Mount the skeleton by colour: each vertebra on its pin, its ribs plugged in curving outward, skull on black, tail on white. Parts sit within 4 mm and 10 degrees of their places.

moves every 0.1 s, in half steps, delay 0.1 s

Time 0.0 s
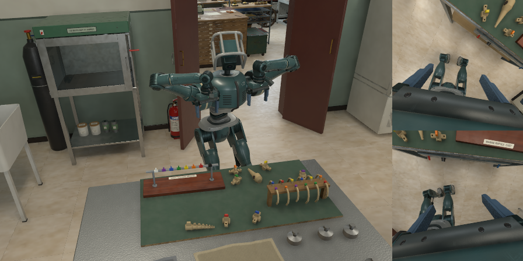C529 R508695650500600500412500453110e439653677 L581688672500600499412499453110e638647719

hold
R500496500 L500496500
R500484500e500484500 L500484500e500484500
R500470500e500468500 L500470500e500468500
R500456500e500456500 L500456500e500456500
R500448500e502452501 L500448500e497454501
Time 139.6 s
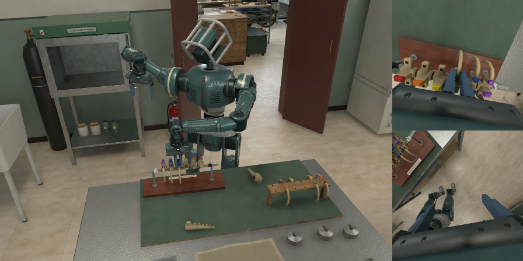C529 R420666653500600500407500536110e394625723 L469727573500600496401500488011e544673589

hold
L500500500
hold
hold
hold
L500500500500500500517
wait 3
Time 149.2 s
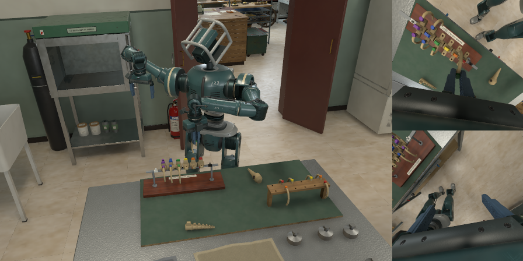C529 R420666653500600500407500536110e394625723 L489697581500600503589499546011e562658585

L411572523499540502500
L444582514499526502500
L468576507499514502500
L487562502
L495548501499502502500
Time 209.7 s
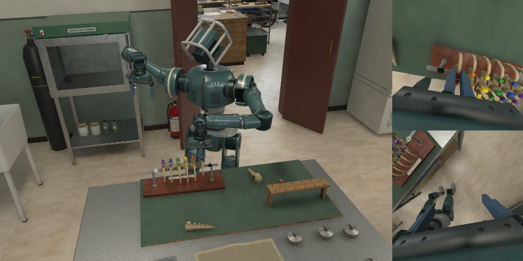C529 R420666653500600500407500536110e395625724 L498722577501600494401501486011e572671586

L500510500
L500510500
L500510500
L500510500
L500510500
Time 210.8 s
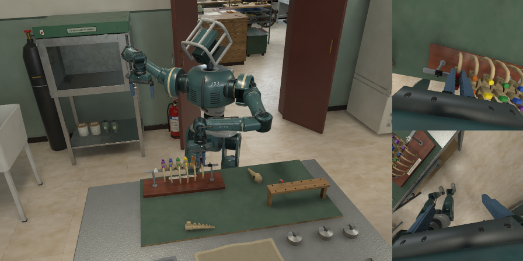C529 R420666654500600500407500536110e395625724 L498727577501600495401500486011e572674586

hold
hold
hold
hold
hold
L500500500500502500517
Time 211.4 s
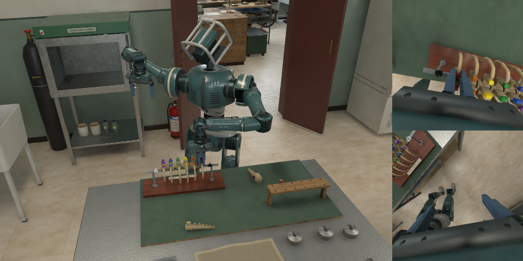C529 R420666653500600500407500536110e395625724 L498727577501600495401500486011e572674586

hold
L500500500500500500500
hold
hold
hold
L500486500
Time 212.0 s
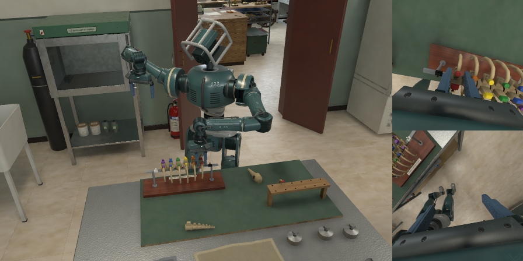C529 R420666653500600500407500536110e395625724 L498727577501600495401500486028e572674586

L503470499
L512442495
L530428492
L567448479
L606484468503500499500
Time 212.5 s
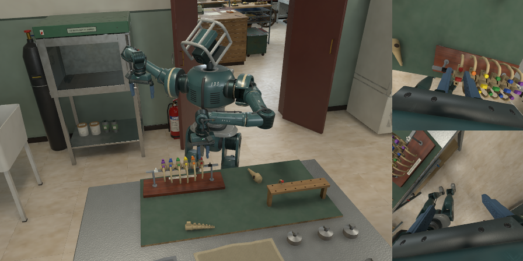C529 R420666654500600500407500536110e395625724 L502714575501600494401500487028e575669586

L625510463e609500530
L627520462503498502500e611500540
L625524463
L625526463503500499500
L626524461503500499500
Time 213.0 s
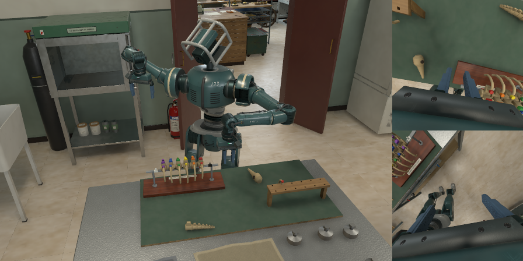C529 R420666654500600500407500536110e395625724 L534718566500600497401499486028e601669594

L626524461
L626524461503498499500
L624524460
L621522461
L617522465
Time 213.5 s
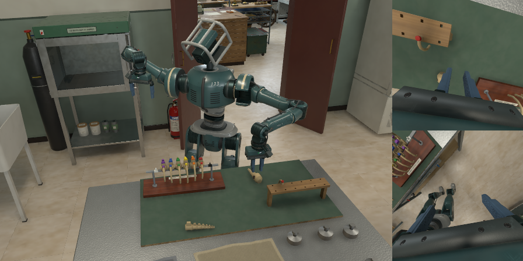C529 R420666653500600500407500536110e395625724 L566724555500600499401500485028e619670607

L600518470502500501500
L583516476
L562512480e510492510
L545508486
L528504491
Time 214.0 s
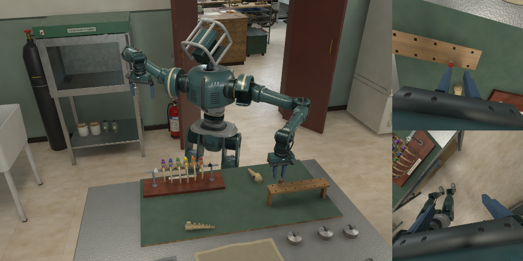C529 R420666653500600500407500536110e395625724 L589728548499600500401499485028e626669614

L519504495
L509502496
L504500498
hold
L500500500
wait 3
L501508503501498498500
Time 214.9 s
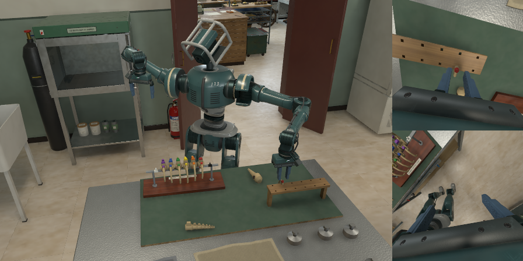C529 R420666653500600500407500536110e395625724 L592729547500600500401500485028e626669614

L501516503
L501528503500498500500
L501534503
L502530501
L500520500
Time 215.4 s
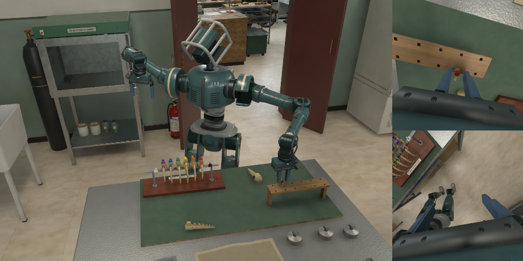C529 R420666653500600500407500536110e395625724 L593735548500600500401500483028e626670614

L500510500
hold
hold
L500500500500500500472
hold
hold
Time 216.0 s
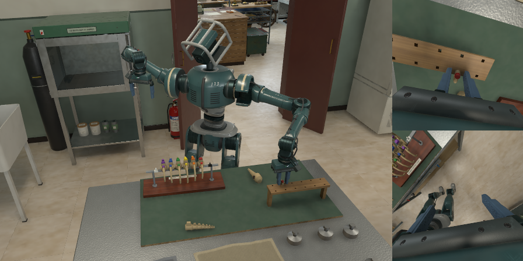C529 R420666653500600500407500536110e395625724 L593737547500600500401500484024e626671614

hold
hold
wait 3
L500486500
L500468500
L497438501
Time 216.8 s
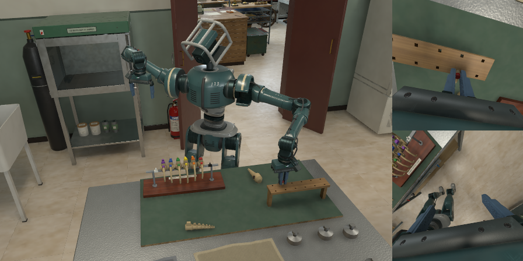C529 R420666653500600500407500536110e395625724 L593736547500600500401500484011e626671614

L492412502
L472394512
L446396522
L416422535503500499500
L391452546e477490471
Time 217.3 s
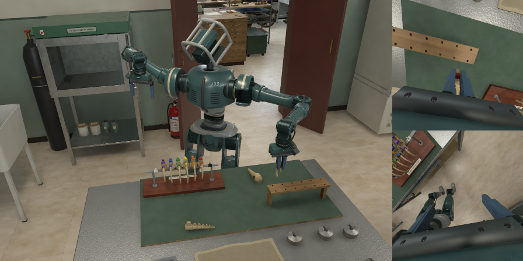C529 R420666654500600500407500536110e395625724 L587714550500600500401500484011e626667614

L379474551503502502500e471490465
L375482553
L375486553503502502500
L375486553503502502500
L374484552503502502500
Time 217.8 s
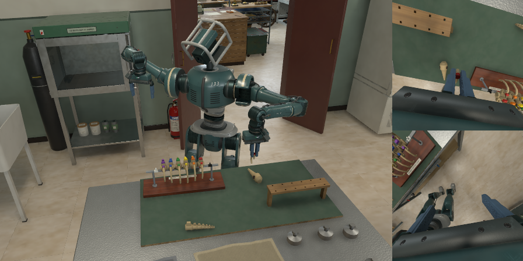C529 R420666654500600500407500536110e395625724 L557705563500600502401500485011e617665605

L375484553502502501500e423492445
L375486553502504501500e415486452
L376486552503502502500
L376486552503502502500
L376492552
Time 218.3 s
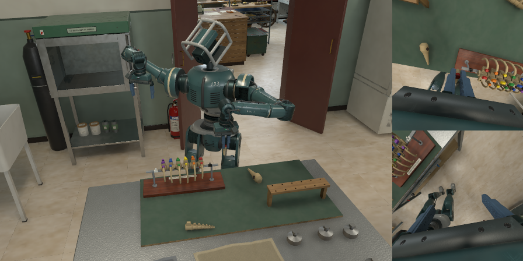C529 R420666654500600500407500536110e395625723 L524701577500600504401500487011e596663591

L387518549501502503500
L402546543
L436566528
L467570513502500501500e476530498
L491562504e497526501
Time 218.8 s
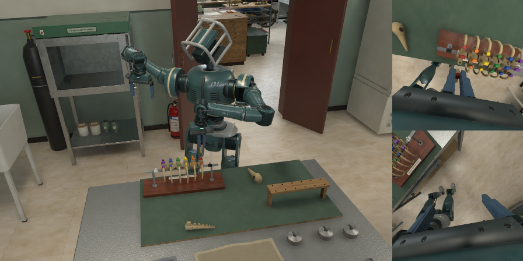C529 R420666654500600500407500536110e395625724 L498708589499600505401500488011e573666585

L496548502e502518501
L497534501e502514501
L500522500
L501512498
L501504498
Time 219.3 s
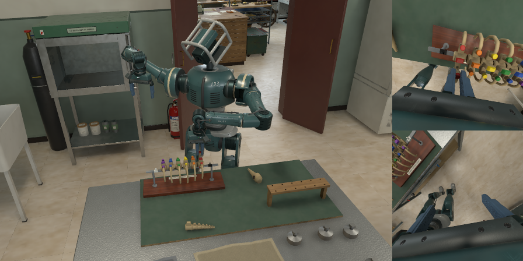C529 R420666653500600500407500536110e395625724 L496720590499600506401499488011e572671586

hold
L500500500
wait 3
L500502500
L499506502498500499500
L501510503
L501512503
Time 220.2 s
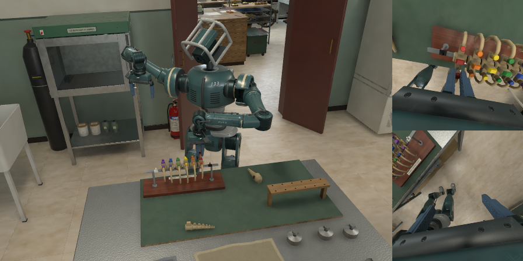C529 R420666653500600500407500536110e395625724 L496721589499600505401499488011e572672586

L500512500
L500512500
L500510500
L500510500
L500512500
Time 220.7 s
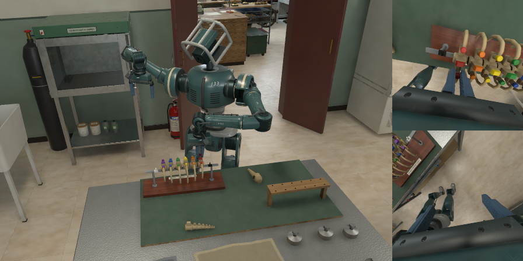C529 R420666654500600500407500536110e395625724 L496724590499600505401500488011e572673586

L500514500
L500512500
L500510500
L500508500
hold
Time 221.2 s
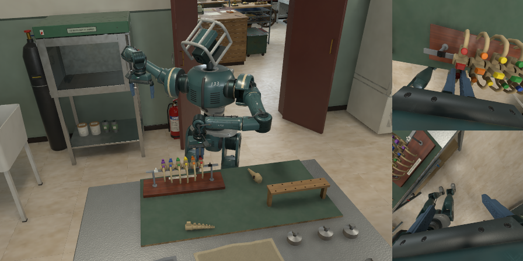C529 R420666654500600500407500536110e395625724 L496727590499600505401500488011e572675586

hold
hold
L500500500
hold
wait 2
L500500500500500500517
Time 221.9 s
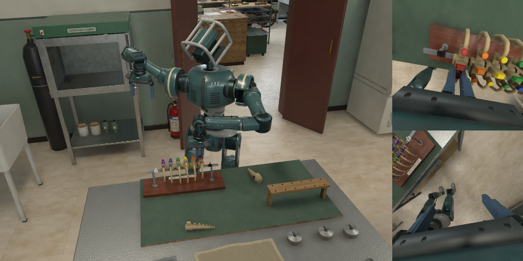C529 R420666653500600500407500536110e395625723 L496727590499600505401500488011e572675586

hold
hold
hold
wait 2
L499488497
L501472498
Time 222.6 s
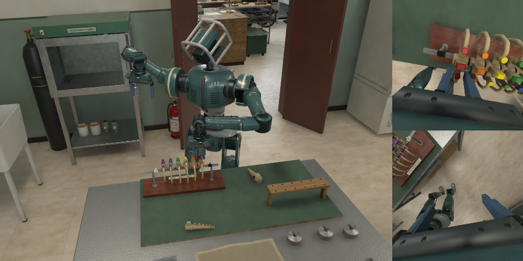C529 R420666653500600500407500536110e395625724 L496727590499600505401500488028e572675586

L505442499
L521422500500498500500
L559440497498496499500
L599480496498494499534
L619524497498492499500
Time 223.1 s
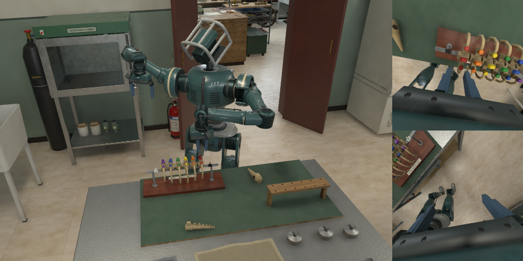C529 R419666654500600500407500536110e395625724 L501714590499600504401499487028e577669586

L619554497498490499500e619516542
L618568496499490497500e617516553
L617568497498490499500e611512563
L617566497498490499500
L618568496498490499500
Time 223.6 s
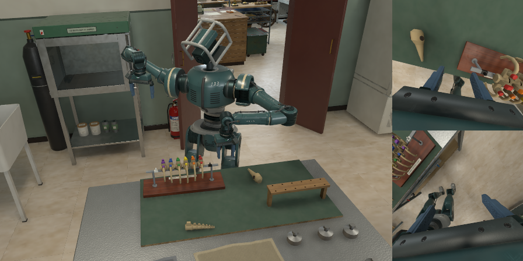C529 R420666653500600500407500536110e395625724 L532726588499600502402500478062e607672598

L618568496498490499500
L615566496498492499500
L605558498498492499500
L590552496498494499500
L564536497499496497500
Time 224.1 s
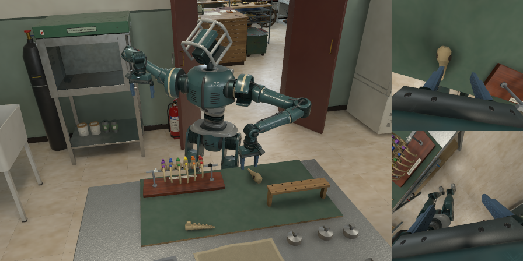C529 R420666654500600500407500536110e395625724 L562743587499600501404499470062e629672618

L540524498
L519510499500498500500
hold
hold
hold
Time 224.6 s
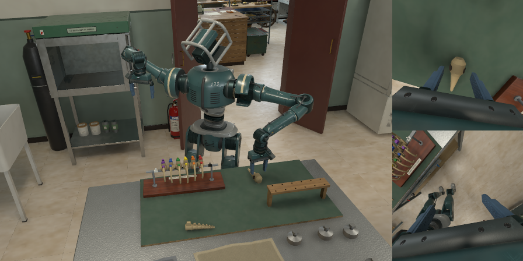C529 R420666653500600500407500536110e395625724 L572749587500600500405500468062e633670624

hold
hold
L498506499
L498516499
L500530500500498500500
L500540500
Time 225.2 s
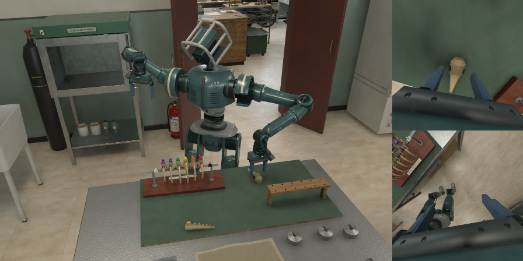C529 R420666653500600500407500536110e395625724 L571751586500600500405500468062e632670624

L499542502
L500536500
L500528500
L500520500
hold
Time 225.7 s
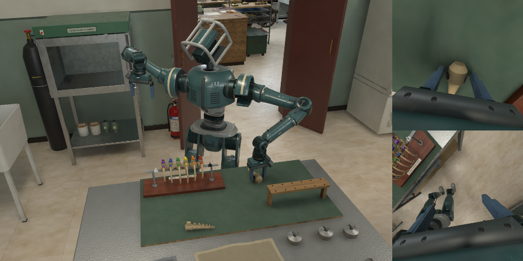C529 R420666653500600500407500536110e395625724 L571760586500600500405500467062e631673621

hold
L500500500
L500500500500500500460
L500500500500500500460
L500500500500500500460
L500500500500500500460
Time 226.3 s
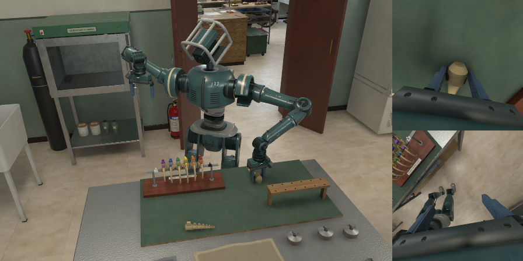C529 R420666653500600500407500536110e395625724 L571761587500600500405500467048e630674621

L500500500500500500460
L500500500500500500490
L500500500500500500490
L500500500500500500490
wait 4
L500486500
L497470498500504500500
L481444494500512500500
L459424491500526500500
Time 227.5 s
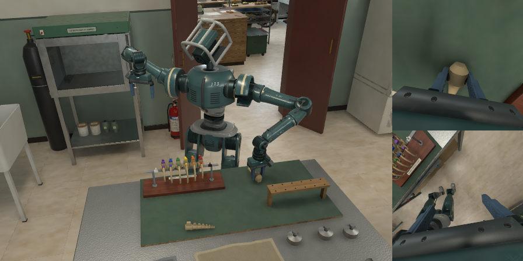C529 R420666653500600500407500536110e395625724 L571758586500600500405500468042e631673622

L429416483500550500500e468494454
L407422477500572500500e447500431
L396436473499586497500
L396452473500592500500
L397460474500596500500
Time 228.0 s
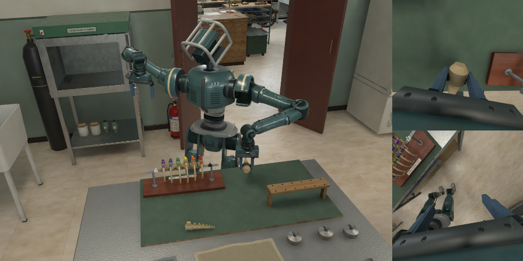C529 R420666653500600500407500536110e395625723 L552739582501600500401501517042e622672610

L399464475500596500500
L397464474500594500500
L400464473500590500500
L412468477500576500500
L425474483500560500500
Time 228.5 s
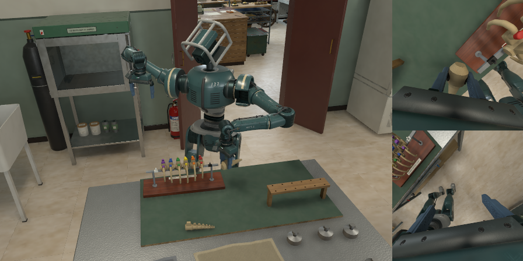C529 R420666653500600500407500536110e395625724 L526729576501600500448501585042e599673593

L443480486500544500500e443488479
L458484490500532500500e460486486
L470490492500520500500
L481494494500512500500
L490496497500508500500
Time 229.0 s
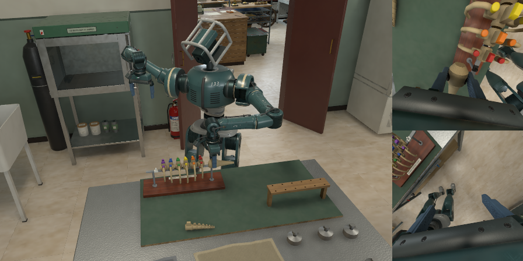C529 R420666653500600500407500536110e395625724 L511724572501600500483500599042e585670588

L497498498
L497498501
hold
hold
hold
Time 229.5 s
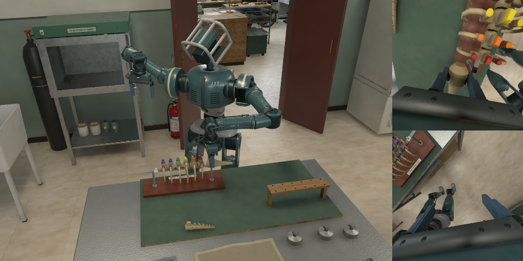C529 R420666653500600500407500536110e395625724 L510723572501600500487500599042e583670587

hold
L501500507
L498500515
L496500532499500502500
L493500544501500503500
L494504552
L493506549
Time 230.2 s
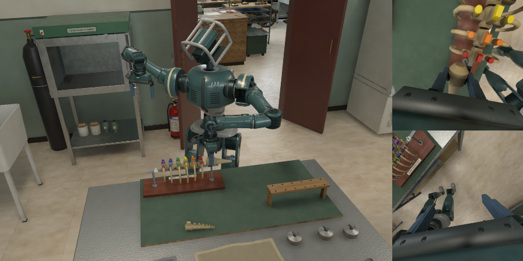C529 R420666653500600500407500536110e395625724 L509723578500600499487501599042e584671587

L496512532
L497514514
L500510504502500501500
hold
L500500500
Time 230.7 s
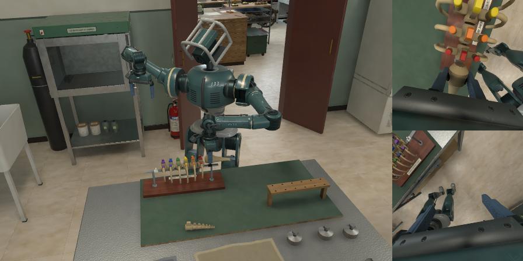C529 R420666653500600500407500536110e395625724 L508726585500600500487500599042e584673588

hold
hold
L500504500
L500506500
L500508500
L500510500
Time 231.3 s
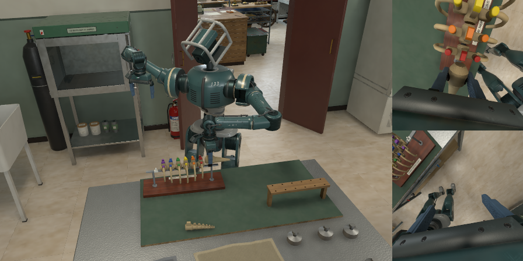C529 R420666653500600500407500536110e395625724 L508727585500600500487500599042e584673588

L500510500
L500510500
L498510499
L498510499
L497510501
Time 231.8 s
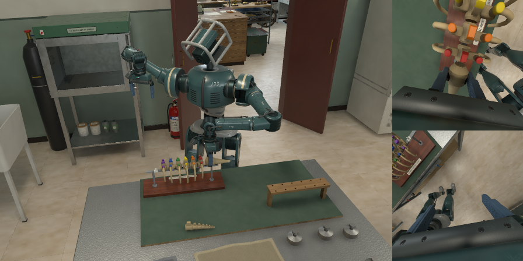C529 R420666653500600500407500536110e395625724 L508730585500600500487500599042e584674588

L499508502
hold
L498502499
hold
hold
L500500500500500500500
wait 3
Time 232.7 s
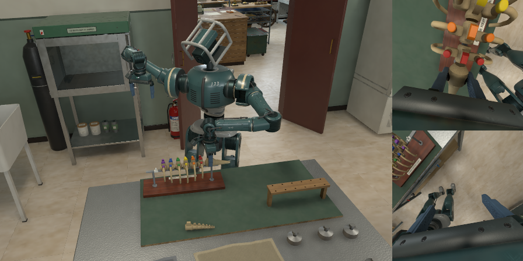C529 R420666653500600500407500536110e395625724 L508731585500600500487500599042e584675588

L500500500500500500520
hold
hold
hold
hold
hold
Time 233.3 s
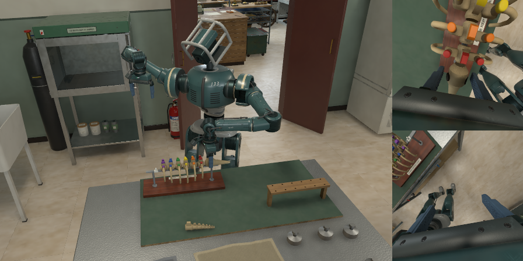C529 R420666653500600500407500536110e395625724 L508731585500600500487500599062e584675588

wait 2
L500486500
L498470499
L498442499
L499426502
L500432500
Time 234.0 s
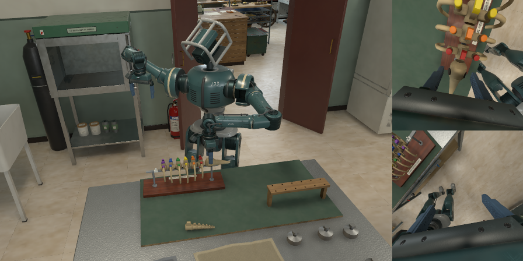C529 R420666653500600500407500536110e395625724 L508722585500600500487500599062e584672588

L500454500500500500500
L500478500
hold
hold
B500499499
B503495490
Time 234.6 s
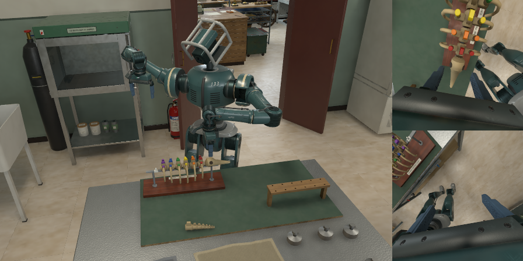C529 R420666653500600500407500536110e395625724 L508714585500600500487500599062e583668587

B508488473
B513479455
B516472442
B517469438
B517471440
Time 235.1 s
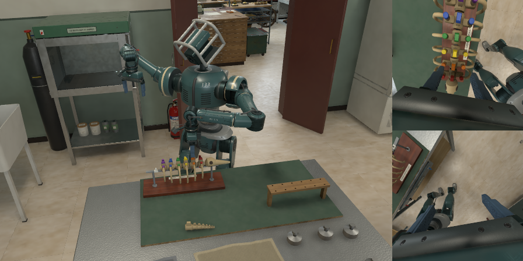C529 R404666665500600500413500548110e390625736 L482714586500600500500500600062e562668579

B514476450
B510484466
B504493484
B504496487
B510491475
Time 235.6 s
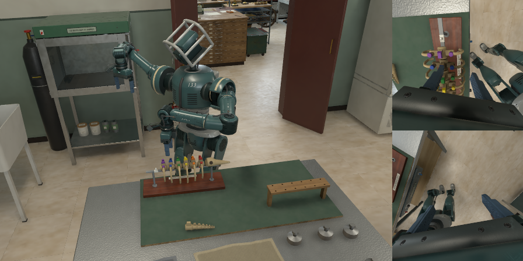C529 R390666679500600500420500560110e385625753 L457714590500600500514500599062e531668572

B518484456
B523478442
B525475437
B524476440
B520480450
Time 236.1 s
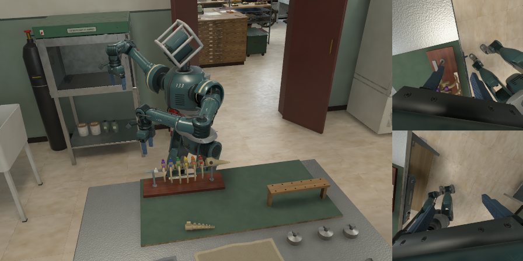C529 R376666696500600500432500573110e384625768 L426714596500600500531500595062e499668566

B514487466
B506494485
hold
hold
hold
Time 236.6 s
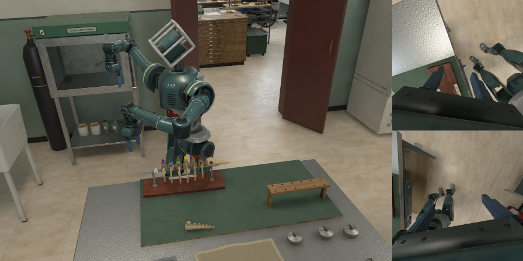C529 R370666705500600500438500578110e384625778 L412714601500600500539500592062e477668565

hold
hold
hold
hold
L508500491
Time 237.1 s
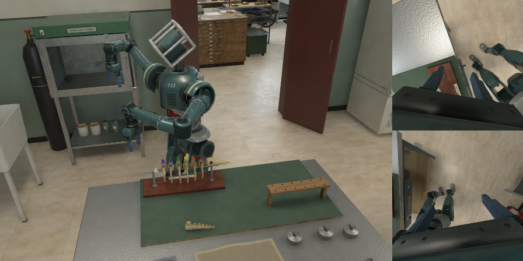C529 R370666705500600500438500578110e384625778 L412714601500600500539500592062e478668565

L516502477500498500500
L533504454500496500500
L547506433500494500500
L563508414500490500500
L571510403500488500466
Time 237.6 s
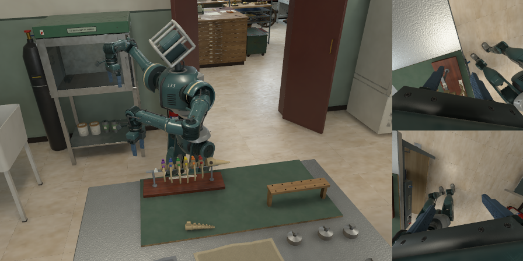C529 R370666705500600500438500578110e384625778 L420715590500600500536500593062e487669563

L574510397500488500500
L574508395500488500500
L574508395498486499500e583488508
L575510396498486499500
L575510396498486499500
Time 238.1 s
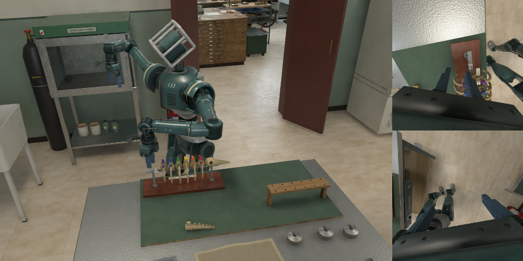C529 R370666705500600500438500578110e384625778 L439718563500600500524500597029e512668562

L575510396500486500500
L574508395500486500500
L574508395498486499500
L574510397498486499500
L574512397498486499500
